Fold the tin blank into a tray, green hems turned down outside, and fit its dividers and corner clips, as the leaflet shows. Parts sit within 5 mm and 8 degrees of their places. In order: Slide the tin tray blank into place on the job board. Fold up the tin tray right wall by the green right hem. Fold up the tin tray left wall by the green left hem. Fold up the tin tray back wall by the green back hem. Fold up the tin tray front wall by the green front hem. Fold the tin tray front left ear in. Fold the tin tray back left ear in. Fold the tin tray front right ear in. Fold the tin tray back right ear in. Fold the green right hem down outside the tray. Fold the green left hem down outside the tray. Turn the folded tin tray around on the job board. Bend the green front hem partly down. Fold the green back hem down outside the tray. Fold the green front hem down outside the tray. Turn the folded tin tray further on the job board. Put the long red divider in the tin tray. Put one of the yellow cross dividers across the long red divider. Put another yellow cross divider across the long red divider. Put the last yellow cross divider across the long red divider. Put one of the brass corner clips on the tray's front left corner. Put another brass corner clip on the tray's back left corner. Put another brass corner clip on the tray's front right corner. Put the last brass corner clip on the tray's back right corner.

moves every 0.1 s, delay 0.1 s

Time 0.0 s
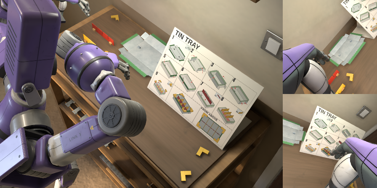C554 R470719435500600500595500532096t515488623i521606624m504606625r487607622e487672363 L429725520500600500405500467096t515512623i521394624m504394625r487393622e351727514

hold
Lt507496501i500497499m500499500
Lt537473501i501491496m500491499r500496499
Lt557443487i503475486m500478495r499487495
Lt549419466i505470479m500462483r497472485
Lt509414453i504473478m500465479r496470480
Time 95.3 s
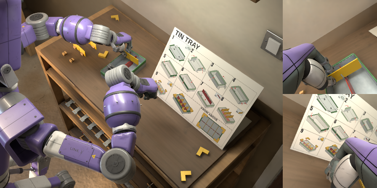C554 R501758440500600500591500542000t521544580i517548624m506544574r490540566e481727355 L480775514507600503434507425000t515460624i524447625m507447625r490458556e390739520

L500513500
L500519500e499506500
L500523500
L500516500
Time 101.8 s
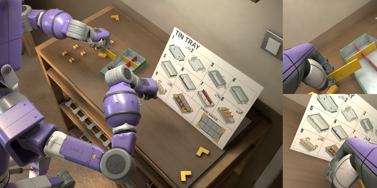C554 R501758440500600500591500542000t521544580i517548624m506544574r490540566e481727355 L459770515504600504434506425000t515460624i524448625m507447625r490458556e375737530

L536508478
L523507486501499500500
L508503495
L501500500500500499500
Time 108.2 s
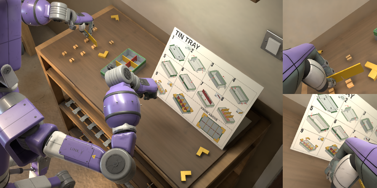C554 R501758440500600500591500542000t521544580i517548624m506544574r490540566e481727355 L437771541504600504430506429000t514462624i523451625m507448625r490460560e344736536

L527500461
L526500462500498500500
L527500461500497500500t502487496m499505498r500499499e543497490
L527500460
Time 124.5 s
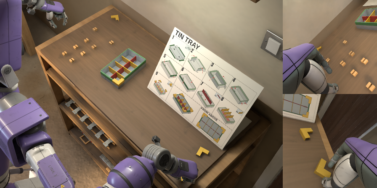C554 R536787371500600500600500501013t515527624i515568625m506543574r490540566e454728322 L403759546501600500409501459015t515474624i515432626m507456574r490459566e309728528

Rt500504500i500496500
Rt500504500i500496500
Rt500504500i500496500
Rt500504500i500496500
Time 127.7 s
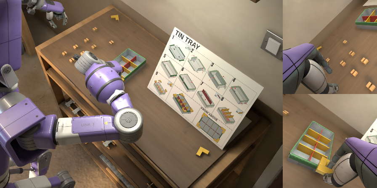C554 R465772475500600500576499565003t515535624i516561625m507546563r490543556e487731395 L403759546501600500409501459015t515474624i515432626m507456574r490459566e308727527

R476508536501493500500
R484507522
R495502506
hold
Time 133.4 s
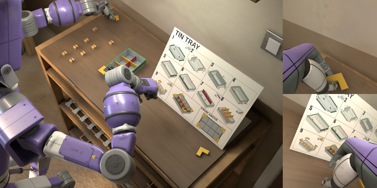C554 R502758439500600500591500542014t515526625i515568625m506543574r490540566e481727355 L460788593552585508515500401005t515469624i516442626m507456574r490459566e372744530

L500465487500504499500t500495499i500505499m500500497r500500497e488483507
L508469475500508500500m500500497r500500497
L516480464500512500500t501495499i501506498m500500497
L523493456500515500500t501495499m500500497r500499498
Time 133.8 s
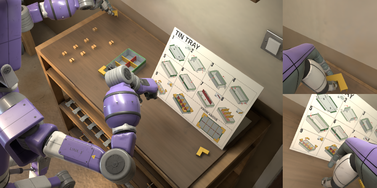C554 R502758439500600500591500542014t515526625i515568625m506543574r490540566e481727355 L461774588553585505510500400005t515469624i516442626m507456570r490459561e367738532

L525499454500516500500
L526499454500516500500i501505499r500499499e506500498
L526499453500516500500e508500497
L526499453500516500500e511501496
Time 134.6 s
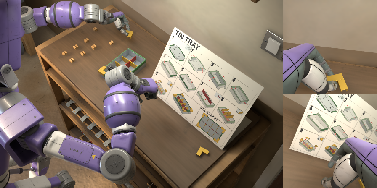C554 R502758439500600500591500542014t515526625i515568625m506543574r490540566e481727355 L482772546549585481463501407005t515469624i516442626m507456567r490458559e374738530

L526499453500516499500
L526500454500516499500i501506498
L526504455500515500500i501505498
L522508462500513500500
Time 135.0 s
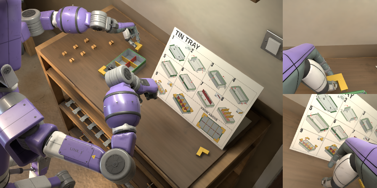C554 R502758439500600500591500542014t515526625i515568625m506543574r490540566e481727355 L493772525544585470442502418005t515469624i516442626m507456567r490458559e382739525

L513506476500508500500i500505498e512500492
L504502493
hold
hold
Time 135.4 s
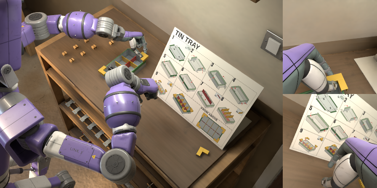C554 R502758439500600500591500542014t515526625i515568625m506543574r490540566e481727355 L499774514540585466433502426005t515469624i516442625m507456567r490458559e388739522

L500504500499498500500
L500509499498497500500
L500510499
L499508500
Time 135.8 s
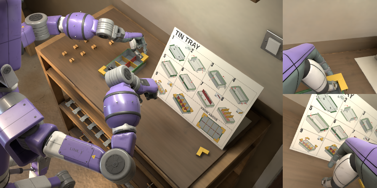C554 R502758439500600500591500542014t515526625i515568625m506543574r490540566e481727355 L499776514540585465434500425005t515469624i516442625m507456567r490458559e388741521

L499507500500499501500
L500506500
L501504500500500500500
hold
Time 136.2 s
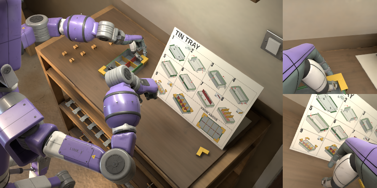C554 R502758439500600500591500542014t515526625i515568625m506543574r490540566e481727355 L499779514540585465435500424005t515469624i516442625m507456567r490458559e389742521

hold
hold
R511504487504506500500t500497500i500503500 Lt500497499i500502499
R523507474508513499500 Lt499500500i500501500
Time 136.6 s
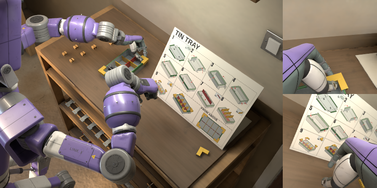C554 R502758439500600500591500542014t515526625i515568625m506543574r490540566e481727355 L499779514540585465435500424005t515469624i516442625m507456567r490458559e389742521

R527508467509516499500 Lt500501500i500499500
R526509468509516499500 Lt500502500i500499500
R527509469510516499500 Lt501503500i500498500
R526509470510516499500 Lt500503500i499497500
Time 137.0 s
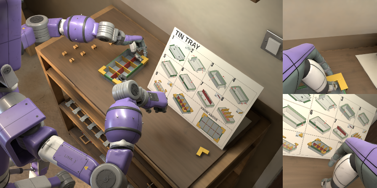C554 R512762427502599513598495521019t515523625i515571625m506543574r490540566e474729342 L499779514540585465435500424007t515470624i516441626m507456567r490458559e388742521

R526509470510516500500 Lt500503500i499494500m500500502r500500501
R526509469509516499500 L499497500t499500500i500496500r500501504
R525509469509516499500 L494483503t500501500i500495500m500500502r500501505
R526509469510516499500 L487470507501501501500m500500502r500501504
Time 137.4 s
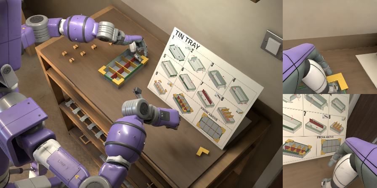C554 R524766415508596526600493496019t515523625i515571625m506543574r490540566e466728333 L499779514540585465435500424013t515473624i515436626m507456568r490458561e388742521

R525508471509515499500 L473475510504504503500m499500502r500501503
R525508470509516499500 L460487513506505504500m499500502e467487520
R525509470509516499500 L455492515506506505500m500500502
R525510471509516499500e495503494 L454494515506507505500m500500502
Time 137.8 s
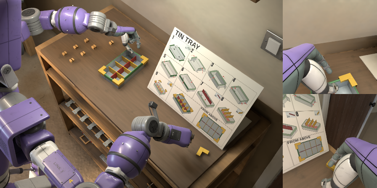C554 R536769401516591537595495471019t515523625i515571625m506543574r490540566e461727328 L488769518536588469432502427014t515474624i515433626m506456571r490460565e379737528

R524515471509515499500 L454494515506507505500m500500502
R521516475508513499500 L454494514506506506500m500500502
R512512485505508500500 L453493514506506506500m500500502e459490509
L453494515506507506500e458489507
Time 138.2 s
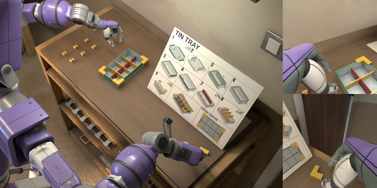C554 R546775389526586544587499450019t515523625i515571625m506543574r490540566e459728326 L467767525527593474425503433015t515474624i515432626m506456573r490460566e362734534

R500500500 L453494515506507505500
L453494515506506505500
L455494514506506506500
L454494514506506506500
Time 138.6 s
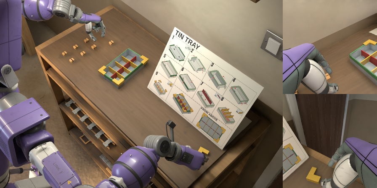C554 R548776388527585545585500448019t515523625i515571625m506543574r490540566e459728326 L446764532518597481419504441015t515474624i515432626m506457574r490460566e343730536

L453493515506506505500
L454493515506506505500
L455494514506506506500e464493491
L455494514506507506500
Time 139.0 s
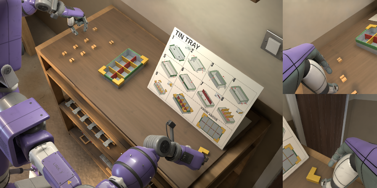C554 R547776388527585545585500448019t515523625i515571625m506543574r490540566e459728326 L425761539509599490414503449015t515474624i515432626m506457574r490460566e326729534

L453494515506507505500
L457495514506506505500
L474497508
L492498502
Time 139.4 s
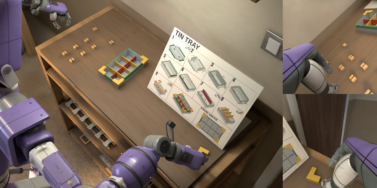C554 R547776388527585545585500448019t515523625i515571625m506543574r490540566e459728326 L405759545501600499409501458015t515474624i515432626m506457574r490460566e310728528

hold
hold
hold
hold
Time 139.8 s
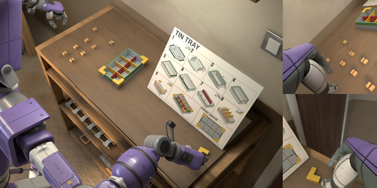C554 R548776388527585545585500448019t515523625i515571625m506543574r490540566e459728326 L403758546500600500409500458015t515474624i515432626m506457574r490460566e309727528

R508512513500501500500
R515524523t500504500i500498500
R512528519t500506500i500495500
R505525508t500506500
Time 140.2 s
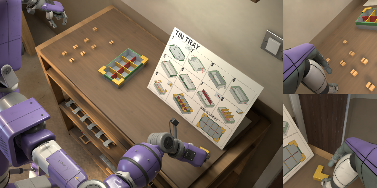C554 R551783394527585545585500447016t515525625i515570625m506543574r490540566e464730331 L403758546500600499409500458015t515474624i515432626m506457574r490460566e309727528

R501514502t500505500i500495500
R500505501t500505500i500495500
Rt500504500i500495500
Rt500505500i500495500
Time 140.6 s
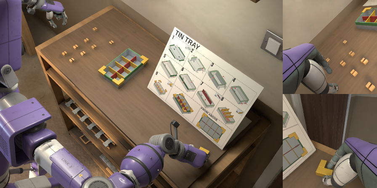C554 R552788395528585545585500447007t515531625i515564626m506543574r490540566e467731333 L403758546500600499409500458015t515474624i515432626m506457574r490460566e309727528

Rt500506500i500495500
Rt500506500i501494500
R500498499t500505498i501496498
R499486497t500509497i501492497m500500498r500500498
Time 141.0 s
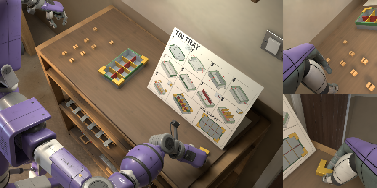C554 R552788395528585545585500447003t515533626i516560626m506543574r490540566e466731333 L403758546500600499409500458015t515474624i515432626m506457574r490460566e309727528

R497472498t501511496i502490496m500500497r500500497
R491464505t501507498i501494498m500500497r500500497
R486465514500501500500t501505498i501495498m500500497r500500497
R481473529m500500497r500500497
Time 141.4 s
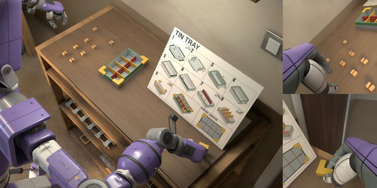C554 R549776396528585545585500447003t515534625i516560625m506543571r490540563e465730331 L403758546500600499409500458015t515474624i515432626m506457574r490460566e309727528

R477485540500501500500t501507498i501493498m500500497r500500497
R476491544500502500500t501509498i501492498m500500497r500501497
R476492545500502500500t500506499i500495499m500500497e521502525
R475492546500502500500m500501498r500501499e522501529
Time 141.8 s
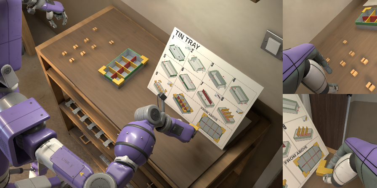C554 R540769413529585544583500445003t515534624i516560625m506544567r490541559e469730337 L403758546500600500409500458015t515474624i515432626m506457574r490460566e309727528

R475491545500502500500r500501500e521501531
R475492545t501505498e521501536 L500501500
R476492544500501501500m500500501e520499540
R476492545500502501500
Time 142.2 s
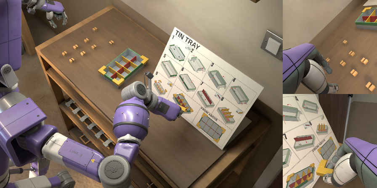C554 R529765433531585543582500443003t515534624i515561625m506545566r490542559e479731350 L403758546500600500409500458015t515474624i515432626m506457574r490460566e309727528

R476491544500502500500
R476492544500502500500
R475495545
R475499545500501501500e506495550
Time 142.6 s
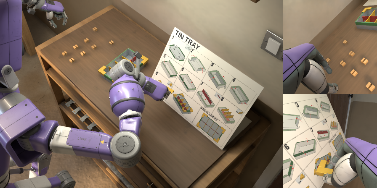C554 R518761452532585542580500440003t515534624i515561625m506544567r490542559e486730371 L403758546500600500409500458015t515474624i515432626m506457574r490460566e309728528

R475501546501502501500e502484552
R475504546e498479552
R475507545500501500500e494477551
R475508544500502500500e490476551
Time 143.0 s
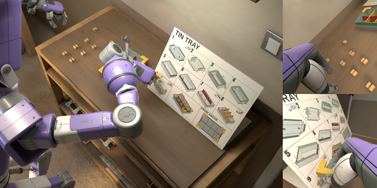C554 R507763472532585542579501438003t515534624i515561625m506544567r490542559e487725393 L403758546500600499409500458015t515474624i515432626m506457574r490460566e309727528

R476507543e484476550
R475508545500502500500e481484551
R476507544t500506499i501493498e479497550
R475508544500501500500i501494498
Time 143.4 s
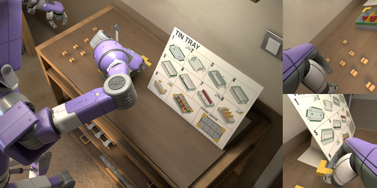C554 R497766492534585541577500436003t515534624i515561625m506544567r490542559e481716415 L403758546500600500409500458015t515474624i515432626m506457574r490460566e309727528

R475509543500501500500t501507498i501493498m500500499
R475508545501502500500t501508498i501492498m500500498r500500499
R475509545t501510497i501491497r500501498
R477512541500501500500t501510497i502489497m500500498
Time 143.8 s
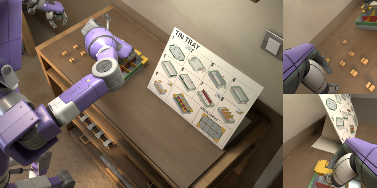C554 R486770511535585540575501434003t515534624i516560625m506544565r490542558e470719436 L403758546500600500409500458015t515474624i515432626m506457574r490460566e309728528

R479515537500501500500t501511496i502488496e465521533
R488510522i502489496m500501498r500500499e479517518
R496504507
R501500500501500500500t501510497i501491497
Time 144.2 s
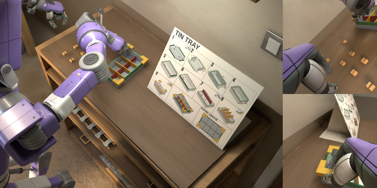C554 R479774524535585539574500433003t515534624i516560625m507545563r490543556e456726450 L403758546500600499409500458015t515474624i515432626m506457574r490460566e309727528

Rt501506499i501495499
R500501500t501505499m500499502r500500501
R500505500501500500500i501495499m500499503r500499502
R500508499501501501500
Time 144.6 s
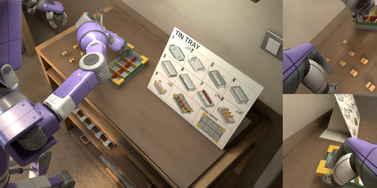C554 R479775524535585540574501433004t515534624i516560626m507545564r490543557e456726450 L403758546500600499409500458015t515474624i515432626m506457574r490460566e309727528

R500509499m500500502r500499502
R500509500e500510500
R500508501e500510499
R500506500e500509500
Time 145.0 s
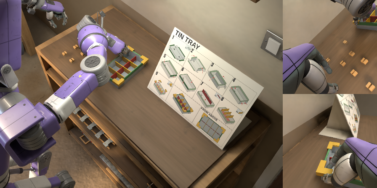C554 R479779524534585540573502432003t516534624i516561626m507544566r490541559e456729450 L403758546500600499409500458015t515474624i515432626m506457574r490460566e309727528

R500503500
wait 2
Rt500503499i500497499
Rt499500500i500500501
Rt500499500i500501500
Rt500498500i500502500
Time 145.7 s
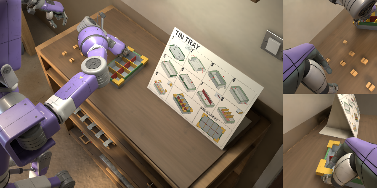C554 R479780524535585540573502432005t515533624i516561626m507544566r490541559e456732450 L403758546500600499409500458015t515474624i515432626m506457574r490460566e309727528

Rt500498500i500502499
Rt500497500i499503500
Rt500496500i499504500m500500502r500499502
Rt500497500r500499504
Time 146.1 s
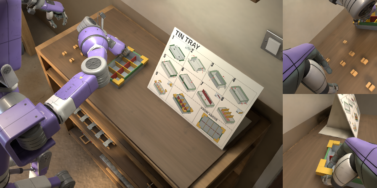C554 R479780524535585540573502432009t515530624i516564626m507544567r490541559e456732450 L403758546500600499409500458015t515474624i515432626m506457574r490460566e309727528

Ri500501500m500500502r500499505
Rm500500502r500500504
R499490498500499500500t500496500i500504500m500500502r500500503
R497473493499498500500t500490500i500510500m500500502
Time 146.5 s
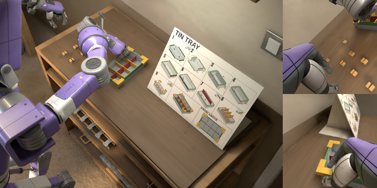C554 R479780524535585540573502432012t515528624i515566626m507544569r490540564e456732450 L403758546500600499409500458015t515474624i515432626m506457574r490460566e309727528

R497469487497495501500t500490500i500510500m500500502
R498481481494489502500t500493500m499500502e520478482
R501489476491486502500m500499503e523480477
R501493475490485502500m500499503e522484475
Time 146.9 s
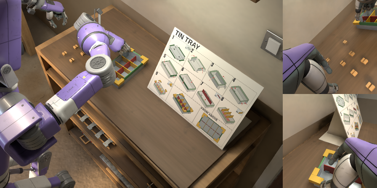C554 R477769517529588538581499441027t515518624i515576626m506544572r490540566e462724444 L403758546500600499409500458015t515474624i515432626m506457574r490460566e309727528

R500493475490485502500
R499493476491485502500
R500493476491485503500e515480474
R500492476491485503500e512478475
